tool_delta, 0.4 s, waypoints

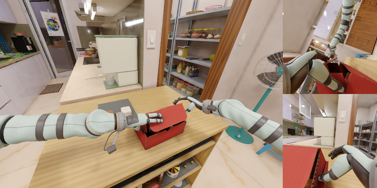R 192 323 430, -76 64 8, -16 -32 93, 59, tips 12 4 105, 18 75 106, 3 75 105. L 41 314 304, 57 70 43, -78 62 2, 81, tips 14 8 104, 17 -89 104, 3 -91 105. Base. Camera 434, 1 49 87, 100 -1 0

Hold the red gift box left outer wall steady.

R499501501500500500499t501500500i500500500m500500500 L498502504500500499500t499504498i500500500m500508501 B500500500
